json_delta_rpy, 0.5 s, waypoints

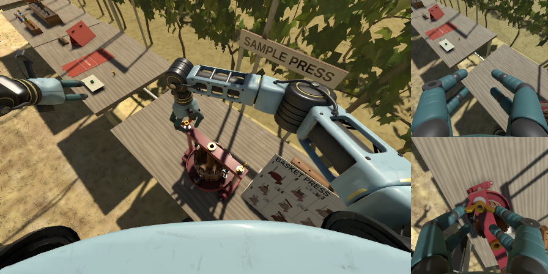R 481 50 333, 0 0 -100, 42 -91 0, 48, tips 19 -32 131, 19 33 131, -19 25 130, -19 -25 130. L 522 400 480, 77 0 -64, 0 -100 0, 40, tips 19 28 131, 19 -28 131, -19 -28 131, -19 28 131. Base. Camera 122 -1 824, 52 -3 -86, -5 -100 0

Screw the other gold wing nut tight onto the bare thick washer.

{"right": {"position": {"x": -1.5, "y": 0.1, "z": -4.9}, "rotation": {"roll": 0.4, "pitch": -0.5, "yaw": 0.0}, "grip": 0.30, "thumb": {"thumb_x": 0.0, "thumb_y": 4.9, "thumb_z": -0.6}, "index": {"index_x": 0.0, "index_y": -8.2, "index_z": -1.1}, "middle": {"middle_x": 0.0, "middle_y": 0.7, "middle_z": -0.1}, "ring": {"ring_x": 0.0, "ring_y": 0.1, "ring_z": 0.1}}, "left": {"position": {"x": 0.0, "y": 0.3, "z": -0.1}, "rotation": {"roll": 0.0, "pitch": 0.1, "yaw": 0.0}, "grip": 0.36, "thumb": {"thumb_x": 0.0, "thumb_y": -0.6, "thumb_z": -0.1}, "index": {"index_x": 0.0, "index_y": -0.2, "index_z": 0.0}, "middle": {"middle_x": 0.0, "middle_y": -0.2, "middle_z": 0.0}, "ring": {"ring_x": 0.0, "ring_y": 0.3, "ring_z": 0.0}}}
